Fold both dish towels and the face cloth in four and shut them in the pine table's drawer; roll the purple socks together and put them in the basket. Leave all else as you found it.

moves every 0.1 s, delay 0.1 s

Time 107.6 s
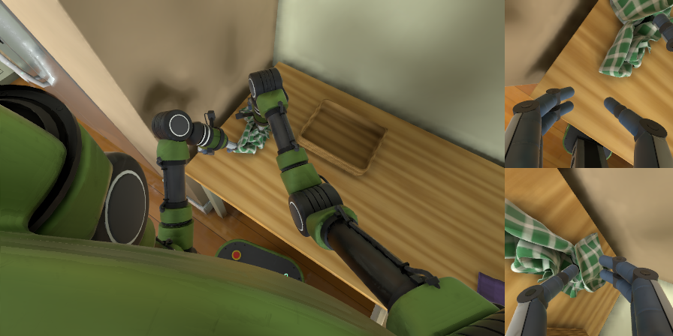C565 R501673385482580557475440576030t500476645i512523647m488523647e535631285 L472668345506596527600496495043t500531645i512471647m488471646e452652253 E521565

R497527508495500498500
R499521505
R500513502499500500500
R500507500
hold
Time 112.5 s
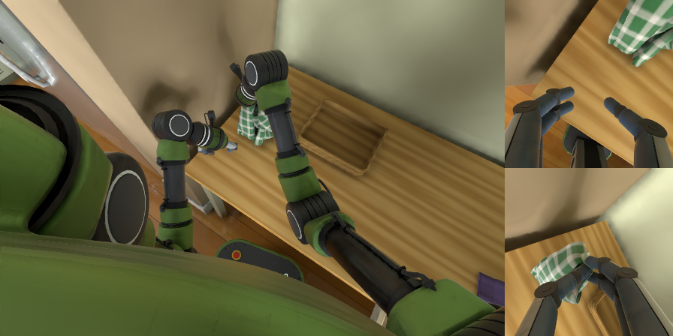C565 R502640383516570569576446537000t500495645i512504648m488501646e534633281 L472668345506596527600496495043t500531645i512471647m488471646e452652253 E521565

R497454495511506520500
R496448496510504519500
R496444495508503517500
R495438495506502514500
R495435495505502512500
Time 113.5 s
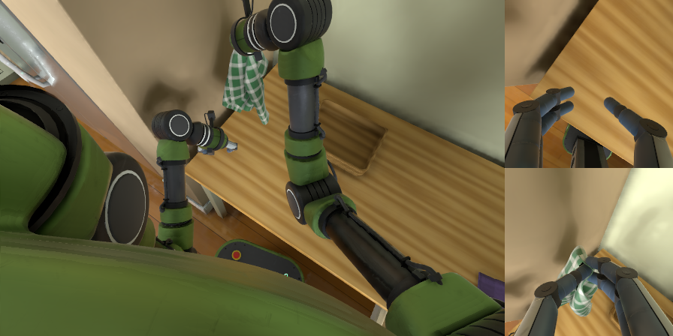C565 R498589380497558581596479519000t500495645i512504648m488501646e533625290 L472668345506596527600496495043t500531645i512471647m488471646e452652253 E521565

R498433490501507513500
R499438491502506511500
R500446491502504509500
R500459493502503506500
R501471495501502504500
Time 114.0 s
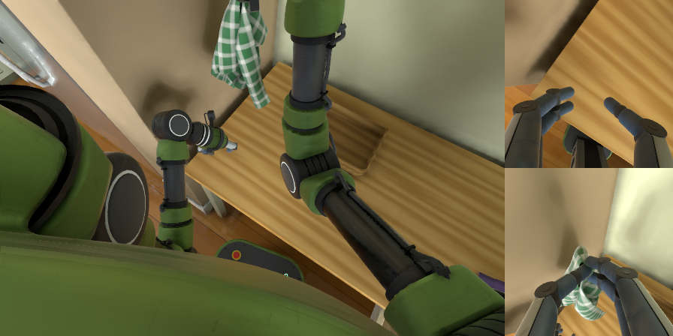C565 R497563377495556583599495510000t500496645i512504648m488501646e529611300 L472668345506596527600496495043t500531645i512471647m488471646e452652253 E521565

R501484497501501502500
hold
hold
hold
hold
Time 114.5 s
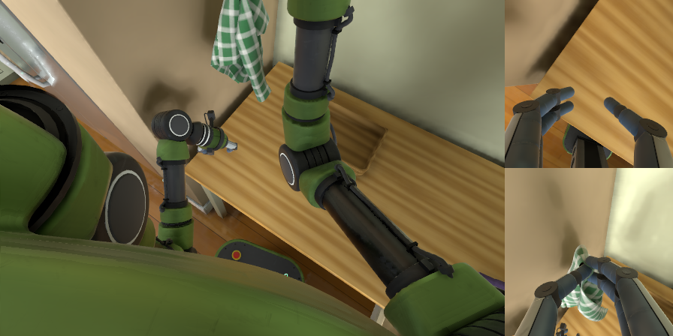C565 R497557376494555583600497509000t500496645i512504648m488501646e528607303 L472668345506596527600496495043t500531645i512471647m488471646e452652253 E521565

hold
R500499498
hold
hold
hold
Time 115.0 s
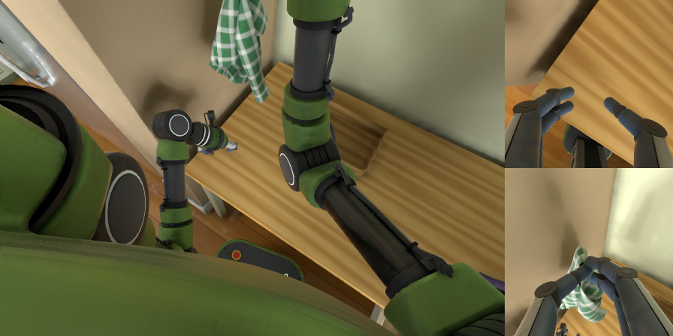C565 R497557376494555583600497509000t500496645i512504648m488501646e527607303 L472668345506596527600496495043t500531645i512471647m488471646e452652253 E521565

hold
hold
hold
hold
hold
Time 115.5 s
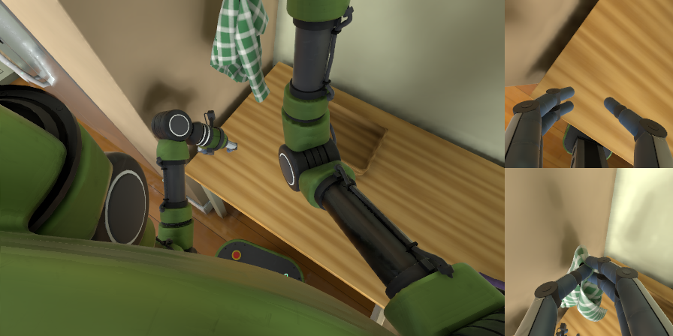C565 R497557376494555583600497509000t500496645i512504648m488501646e527607303 L472668345506596527600496495043t500531645i512471647m488471646e452652253 E521565

hold
hold
hold
hold
hold
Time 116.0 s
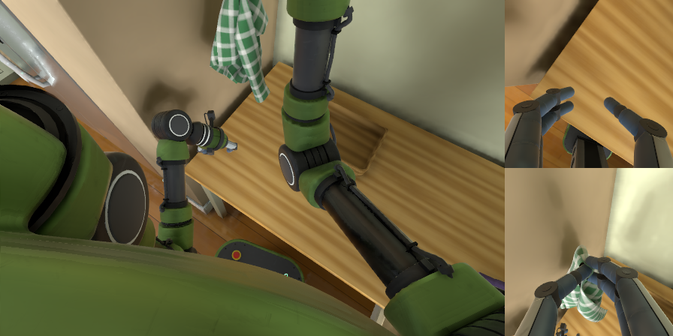C565 R497557376494555583600497509000t500496645i512504648m488501646e527607303 L472668345506596527600496495043t500531645i512471647m488471646e452652253 E521565

hold
hold
hold
hold
hold
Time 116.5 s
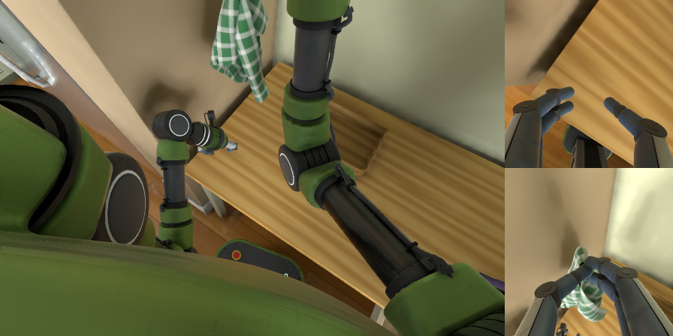C565 R497557376494555583600497509000t500496645i512504648m488501646e527607303 L472668345506596527600496495043t500531645i512471647m488471646e452652253 E521565

hold
hold
E500496
E500477
E500451
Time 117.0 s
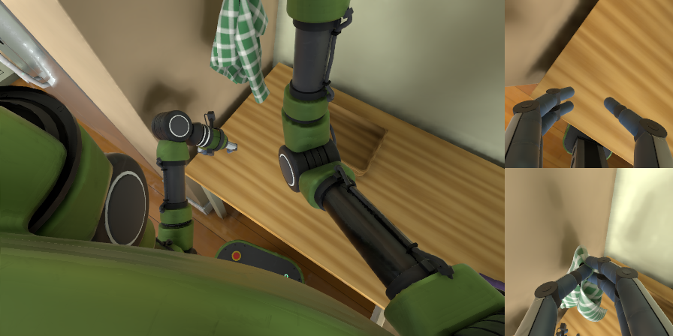C564 R497558376494555583600497509000t500496645i512504648m488501646e527607303 L472668345506596527600496495043t500531645i512471647m488471646e452653253 E521565

E500432
E500432
E500453
hold
hold
